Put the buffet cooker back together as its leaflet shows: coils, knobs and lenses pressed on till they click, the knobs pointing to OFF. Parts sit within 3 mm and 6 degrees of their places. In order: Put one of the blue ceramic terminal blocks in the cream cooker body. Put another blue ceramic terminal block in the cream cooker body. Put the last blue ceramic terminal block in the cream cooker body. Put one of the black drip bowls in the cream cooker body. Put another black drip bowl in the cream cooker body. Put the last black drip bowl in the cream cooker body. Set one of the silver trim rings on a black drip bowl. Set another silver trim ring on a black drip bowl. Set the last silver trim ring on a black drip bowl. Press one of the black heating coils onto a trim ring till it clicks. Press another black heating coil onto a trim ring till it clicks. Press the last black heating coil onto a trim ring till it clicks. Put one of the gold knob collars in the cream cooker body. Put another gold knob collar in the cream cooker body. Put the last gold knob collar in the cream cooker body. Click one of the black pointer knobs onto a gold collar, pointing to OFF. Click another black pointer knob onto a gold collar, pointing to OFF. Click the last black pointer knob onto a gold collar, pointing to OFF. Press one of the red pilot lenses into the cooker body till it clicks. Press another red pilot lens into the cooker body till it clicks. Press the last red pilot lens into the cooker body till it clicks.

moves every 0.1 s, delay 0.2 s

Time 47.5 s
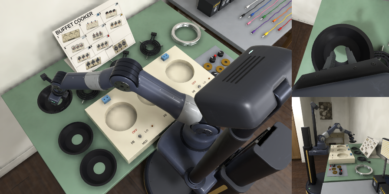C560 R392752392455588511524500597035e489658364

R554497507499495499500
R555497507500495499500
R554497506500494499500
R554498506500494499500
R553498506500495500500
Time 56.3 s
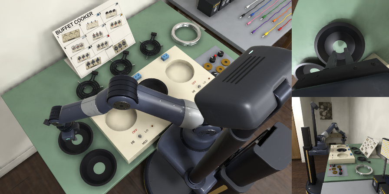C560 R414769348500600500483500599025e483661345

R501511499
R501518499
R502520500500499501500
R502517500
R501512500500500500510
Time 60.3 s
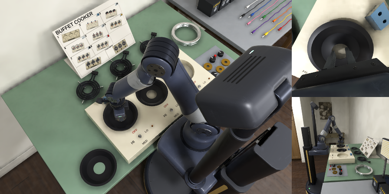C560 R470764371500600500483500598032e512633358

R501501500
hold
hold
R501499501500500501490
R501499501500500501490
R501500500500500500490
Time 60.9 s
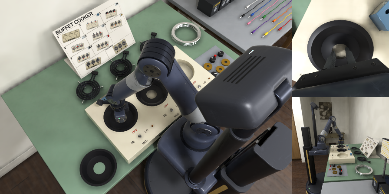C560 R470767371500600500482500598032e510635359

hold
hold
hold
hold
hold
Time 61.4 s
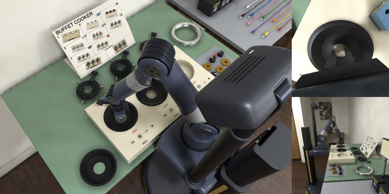C560 R470767371500600500483500598024e510635359

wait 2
R501492500
R500485499500500500503
R497478490
R492474479
R485477463
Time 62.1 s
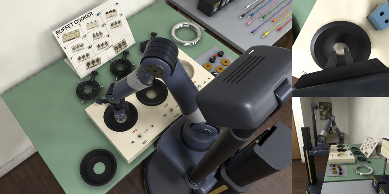C560 R470763371500600500483500598025e512633358

R480485450
R477494443
R476500440
R476505440
R477507441
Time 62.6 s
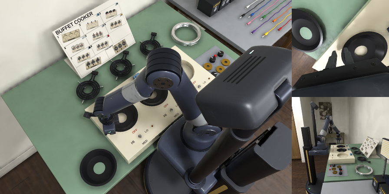C560 R460754347500600501483499598025e514630346

R477511443
R480515449
R485521461
R491524475
R496521488
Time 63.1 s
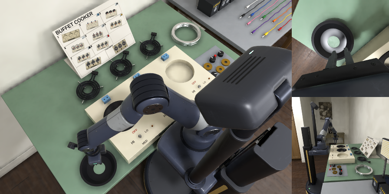C560 R448760316500600500482500598025e504638330

R499514496
R500507501
hold
hold
hold
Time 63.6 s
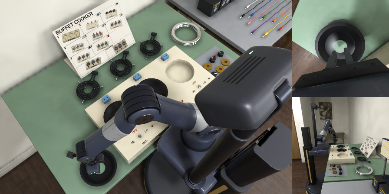C560 R446768312500600500483500598025e498645326

hold
R501499500
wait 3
R501505500
R501512500
R501519499
R501522499
R501519500
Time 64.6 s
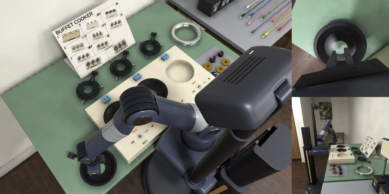C560 R446772311500600500483500598025e497646325

R501512500500500501510
R501505501
hold
hold
R501501500
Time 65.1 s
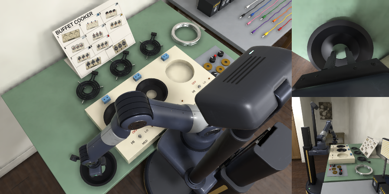C560 R446779311499600500482500598032e493651324

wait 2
R501494500
R501485501
R503471504
R507461509
R514457517
R521460526
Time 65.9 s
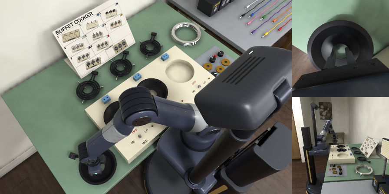C560 R447771312499600500482500598032e496647325

R527469533
R532478539
R534487541
R535492542500500499500
R534495542
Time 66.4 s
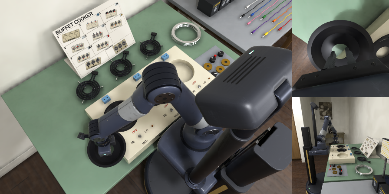C560 R462754331499600500483500598032e516630337

R534496543
R535496543
R536496543
R535497544
R535497543
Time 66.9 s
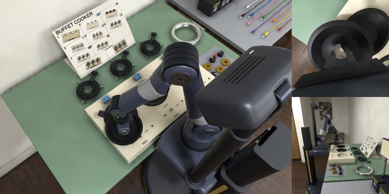C560 R478752352499600499483501598032e526625346

R535497543
R534497543
R534497543
R535497543
R535496543
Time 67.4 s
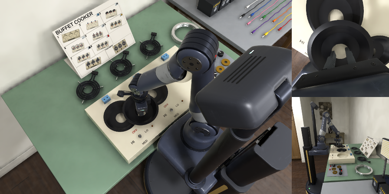C560 R497750375499600499483500598032e537621354

R534497543
R534497544
R534497544
R535497544
R535497544500500500500
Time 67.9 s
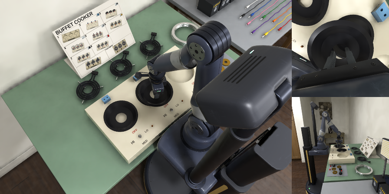C560 R515749398499600500483500598032e545620361

R534497543
R534498544
R534500544
R534503543
R533509543
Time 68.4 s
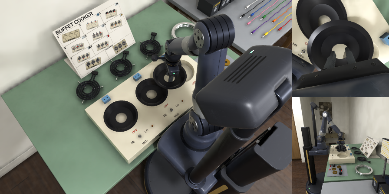C560 R534747421499600499483501598032e551622371

R530516539
R522523528
R514527517
R506523508
R501515502
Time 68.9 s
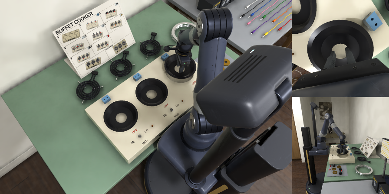C560 R549756440499600499483501598032e556629388

R500507499
hold
hold
R500499500
hold
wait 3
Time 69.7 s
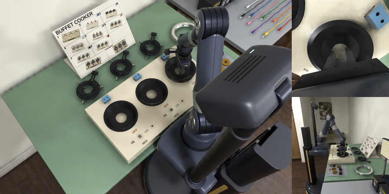C560 R550761441500600500483500598032e556633394

hold
hold
R499499499
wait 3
R500505499
R499510499501500500500
R499512499
R500510499
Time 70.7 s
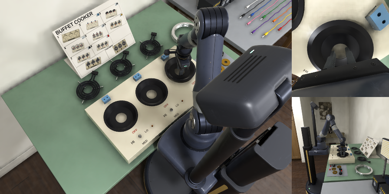C560 R549763441500600500483500598032e555634395

R500506499
hold
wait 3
R500500500500500500490
R500500500500500500490
R500500500500500500497
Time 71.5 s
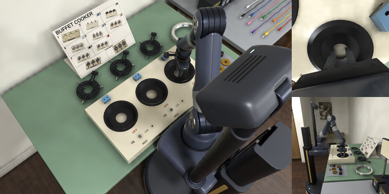C560 R549767441500600501483499598032e555636397

hold
hold
hold
R501492500
R502484502
R505476512
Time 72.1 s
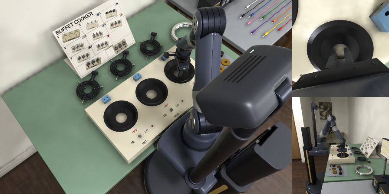C560 R549766441500600501483499598025e555635397

R509473524500500500509
R515477541
R520486555
R523495561
R524500563
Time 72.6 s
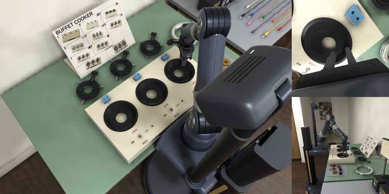C560 R555754458500600501483499598034e559636398

R523504563
R523506563
R523510561500500500500
R521514556
R515520543
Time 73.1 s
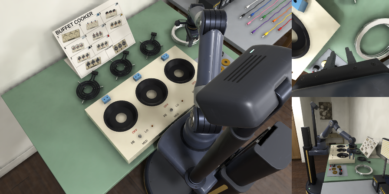C560 R567755489500600500483500598034e564652414

R511523528
R505521514
R501515504
R499507500
hold
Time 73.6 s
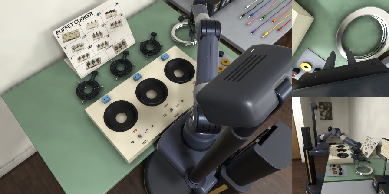C560 R573766506500600499483501598034e568676428

R500499499
hold
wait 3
R499506498
R498512497
R498514497
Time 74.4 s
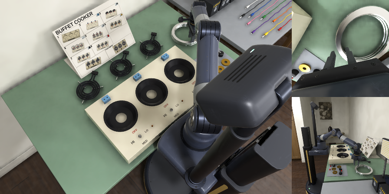C560 R573768506500600500483500598034e568677428

R500511498
R500507499
R500502499
hold
R500499499501500500476
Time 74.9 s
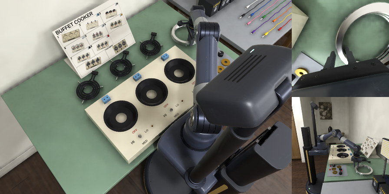C560 R572774506500600500483500598034e568680429

R500499499
hold
hold
hold
hold
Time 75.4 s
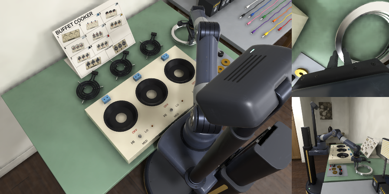C560 R572774506500600501483499598018e567679429

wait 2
R500492499
R500485498
R498474491
R496466480
R493466467
R490472457
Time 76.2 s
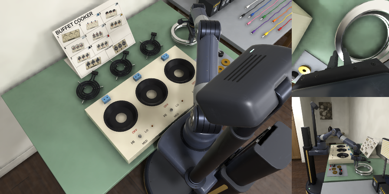C560 R572768504500600500483500598018e567675427

R489479451
R489484449
R488488447
R488489447499500500500
R488490448
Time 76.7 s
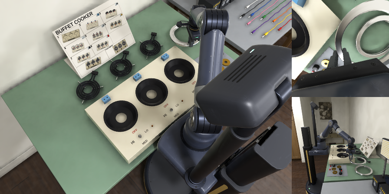C560 R567755482500600501483499598018e564649412

R488490448
R488491448
R488491448
R489492448
R489493447
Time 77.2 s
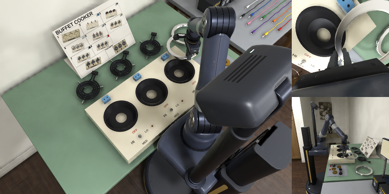C560 R560750451500600501483499598018e561630389

R489498450
R489503453
R492510464
R495516476
R497516489
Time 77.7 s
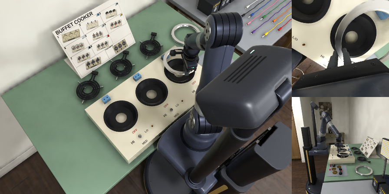C560 R554749426500600500483500598018e559623375

R499511497
R500506500
R501503500
hold
hold
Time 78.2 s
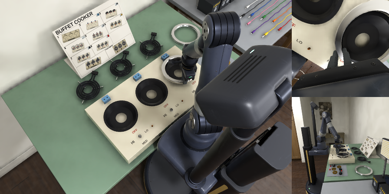C560 R553756420500600500483500598018e558624378

R500499500
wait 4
R502503501501500500500
R504506502502500500500
R504508501
R502507500
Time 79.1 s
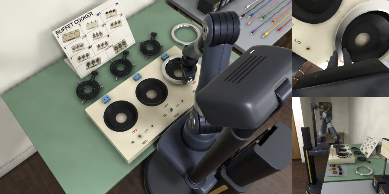C560 R553757420500600501483499598018e558624378

R500504500
R500501500
hold
hold
R500500500500500500514
R500500500500500500512
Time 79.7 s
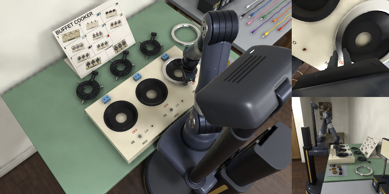C560 R554760420500600501483499598018e558626381

hold
hold
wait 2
R500493500
R501487502
R503482509
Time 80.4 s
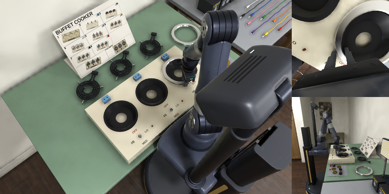C560 R554759420500600501483499598030e558625380

R505481520500500500505
R508486537
R511493551
R513500558
R513504559
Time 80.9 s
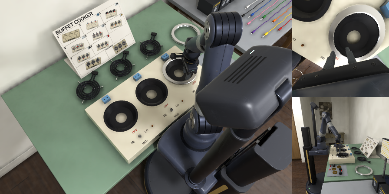C560 R556751429500600502483498598035e559625379

R513506561500500500500
R513507560
R513507561
R513507560
R513508559
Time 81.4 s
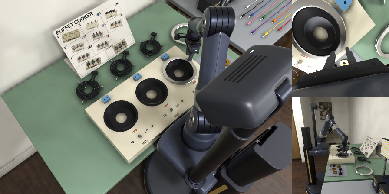C560 R563753462500600500483500598035e562637400

R513510559500500500500
R512514557
R511517550
R508521537
R505523523
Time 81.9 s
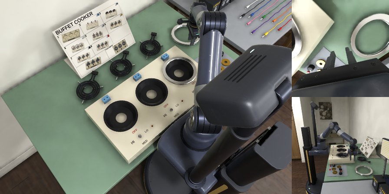C560 R570758494500600499482501598035e566660420

R502519511
R501513503
R500506499
hold
hold
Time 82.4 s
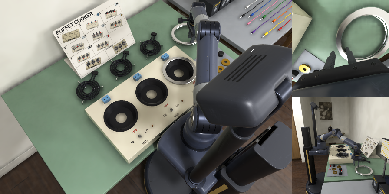C560 R573769506500600500483500598035e567678428

hold
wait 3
R499506499
R498512498
R499514498
R500512499
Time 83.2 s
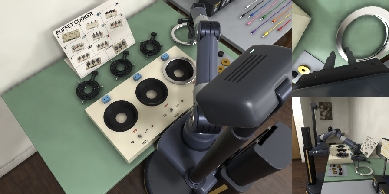C560 R572771506500600500483500598035e567678428

R500507499
R500502499
hold
R500499499501500500475
hold
